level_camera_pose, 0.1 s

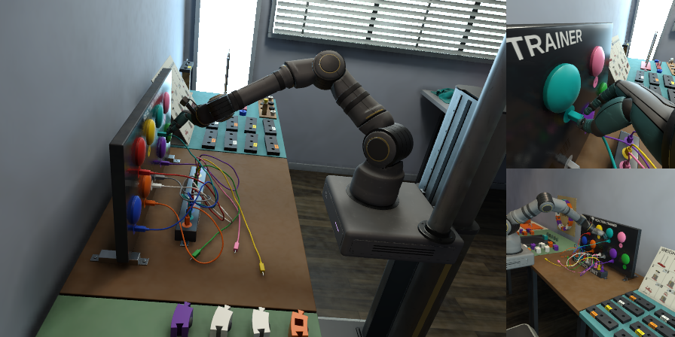R -197 505 1115, -71 70 -8, -11 0 99, 4, tips 14 27 104, 13 51 106, 5 38 53. Base. Camera 734, 6 48 88, 99 -12 0
R451626529429570492489500599004t500500500i500500500m500500500 B500500500

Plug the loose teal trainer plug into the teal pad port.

R460615529431570482475501597008t499497500i500503500m500498504
